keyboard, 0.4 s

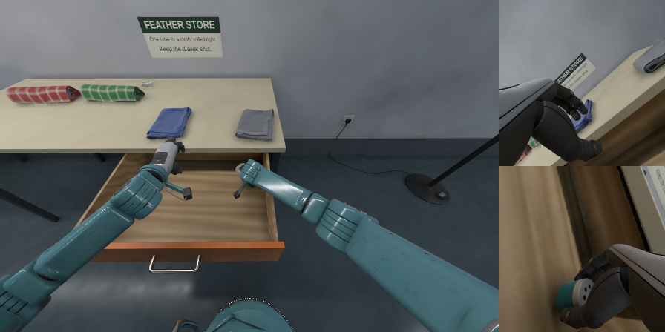R -5 601 443, 26 95 16, -53 0 85, 44, tips 15 13 124, 22 71 126, 4 74 126. L -225 394 374, -4 81 59, 5 59 -81, 46, tips 15 -16 124, 21 -78 125, 4 -78 125. Base. Head 0 49. Camera 1268, 0 75 66, 100 0 0

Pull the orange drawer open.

R> a1 f5 s1 x15
